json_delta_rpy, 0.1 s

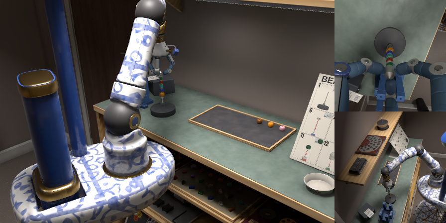R 363 390 173, 0 0 -100, -100 7 0, 22, tips 0 -21 132, 16 10 132, -15 10 132. Base. Camera -231 -987 694, 37 83 -42, 90 -43 -5

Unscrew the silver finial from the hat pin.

{"arm": {"position": {"x": -0.1, "y": -0.3, "z": 0.2}, "rotation": {"roll": 0.0, "pitch": 0.0, "yaw": -11.2}, "grip": 0.17}}
